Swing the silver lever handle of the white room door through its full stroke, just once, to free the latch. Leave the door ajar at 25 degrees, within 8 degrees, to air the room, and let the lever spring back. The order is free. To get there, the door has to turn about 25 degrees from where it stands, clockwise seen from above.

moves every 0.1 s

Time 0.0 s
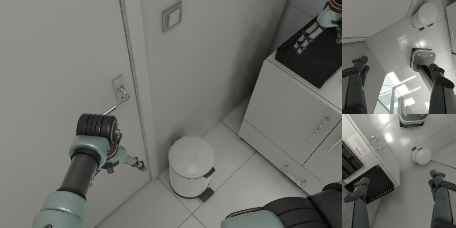C558 R623692439500600500403500476126t500425646i512574647m488574647e642654364 L464703330500600500597500524126t500575645i512426647m488426647e464619254

R502499499 L501498497
R501501499 L501500497e500503500
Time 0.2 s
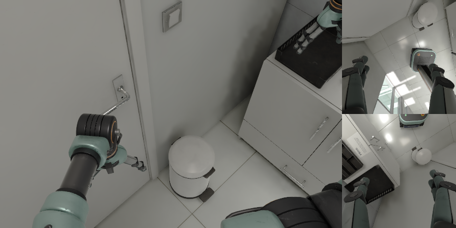C558 R623692439500600500403500476126t500425646i512574647m488574647e642654364 L464703330500600500597500524126t500575645i512426647m488426647e464619254

R501507499e500506501 L502506497e500508500
R501514499e500513501 L502513497e500516500
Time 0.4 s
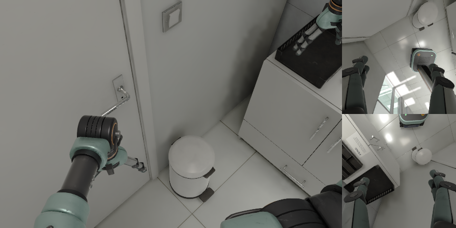C558 R623694439500600500403500476126t500425646i512574647m488574647e642655364 L464705330500600500597500524126t500575645i512426647m488426647e464620254

R501520499e500519501 L501519498e501527498
R501524499e500521500 L501523498e504543495
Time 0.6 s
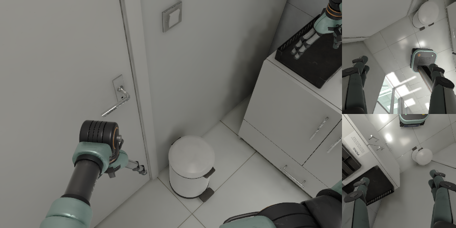C558 R623699439500600500403500476126t500425646i512574647m488574647e642660364 L464710330500600500597500524126t500575645i512426647m488426647e465626254

R501525499e500521500 L501524498e505547494
R502522498e500520500 L501520498e502533498
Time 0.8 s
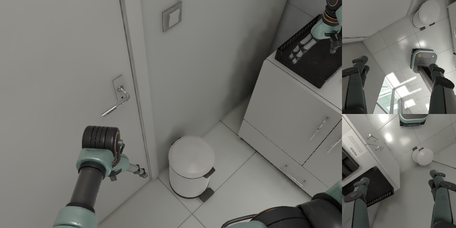C558 R623706439500600500403500476126t500425646i512574647m488574647e642665364 L464717330501600500597500524126t500575645i512426647m488426647e466636253

R502520498e500520501 L502519497e501526499
R502519499e500519501 L502518498e500522500
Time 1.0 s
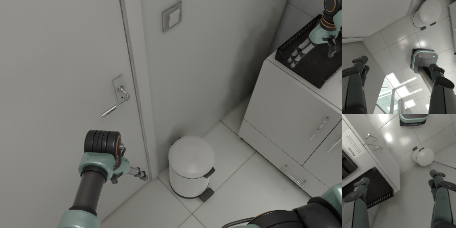C558 R623711439500600500403500476126t500425646i512574647m488574647e642669363 L464721330500600500597500524126t500575645i512426647m488426647e466641253

R502521499e500520501 L502520498e501525500
R501521499e500519501 L501520498e501526499
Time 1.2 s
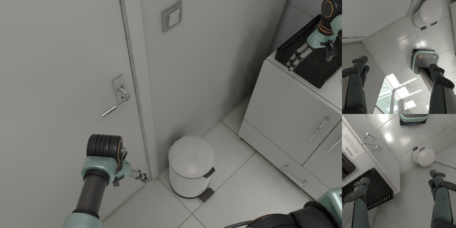C558 R624716439500600500403500476126t500425646i512574647m488574647e642674363 L464726330500600500597500524126t500575645i512426647m488426647e466646253

R501518499e500518501 L501518498e500521500
R501517499e499518502 L501516498e498512502
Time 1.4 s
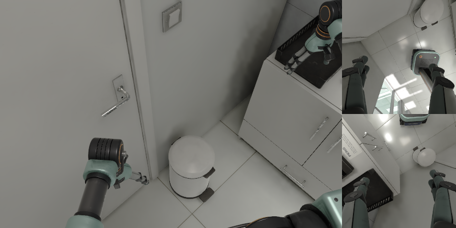C558 R623720439500600500403500476126t500425646i512574647m488574647e642679364 L464731330500600500597500524126t500575645i512426647m488426647e466650253

R501513499e500517502 L501512498e496495506
R502506499 L502505497
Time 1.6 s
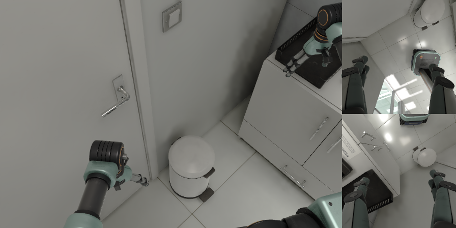C558 R623722439500600500403500476126t500425646i512574647m488574647e642683364 L464733330500600500597500524126t500575645i512426647m488426647e465650254

hold
hold
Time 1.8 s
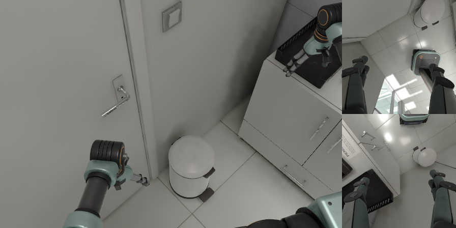C558 R623722439500600500403500476126t500425646i512574647m488574647e642684364 L464733330500600500597500524126t500575645i512426647m488426647e464648254

R501500498
hold
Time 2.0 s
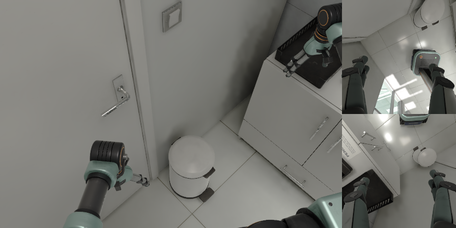C558 R623722439500600500403500476126t500425646i512574647m488574647e642684364 L464733330500600500597500524126t500575645i512426647m488426647e464648254

L501499498t500498500i500502500m500502500
L503499502502499499500t500490500i500510500m500510500e501502499
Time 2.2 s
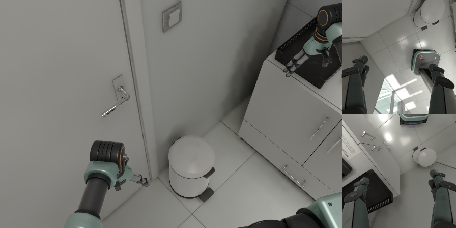C558 R623722439500600500403500476126t500425646i512574647m488574647e642684364 L464733330501600500597499524126t500574646i512427647m488427647e464649254

L506499507506498497500t500488500i500512500m500512500e498496502
L509502513509496494500t500489500i500511500m500511500e500501499
